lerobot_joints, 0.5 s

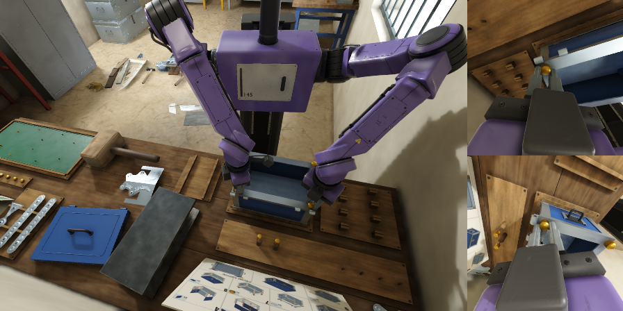R joints 144 1 30 107 -13 -52 128, 450 -72 136, 0 0 -100, -94 -33 0, 18. L joints 131 30 40 106 -39 -70 31, 487 161 137, 0 0 -100, -64 -77 0, 18. Torso joints 719. Base. Camera 815 -25 765, -62 -10 -78, -10 99 -4
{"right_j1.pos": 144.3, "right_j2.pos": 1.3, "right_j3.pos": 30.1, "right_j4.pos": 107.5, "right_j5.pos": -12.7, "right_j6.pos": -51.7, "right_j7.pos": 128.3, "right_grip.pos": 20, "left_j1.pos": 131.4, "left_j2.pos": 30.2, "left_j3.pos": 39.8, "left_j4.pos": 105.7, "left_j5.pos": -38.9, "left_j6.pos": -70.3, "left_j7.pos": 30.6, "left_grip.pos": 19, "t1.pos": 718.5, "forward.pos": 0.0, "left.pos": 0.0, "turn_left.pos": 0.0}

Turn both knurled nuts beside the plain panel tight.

{"right_j1.pos": 142.5, "right_j2.pos": 5.1, "right_j3.pos": 32.6, "right_j4.pos": 108.2, "right_j5.pos": -18.8, "right_j6.pos": -53.4, "right_j7.pos": 115.3, "right_grip.pos": 36, "left_j1.pos": 133.9, "left_j2.pos": 26.7, "left_j3.pos": 36.5, "left_j4.pos": 105.5, "left_j5.pos": -35.7, "left_j6.pos": -66.9, "left_j7.pos": 45.3, "left_grip.pos": 35, "t1.pos": 718.5, "forward.pos": 0.0, "left.pos": 0.0, "turn_left.pos": 0.0}
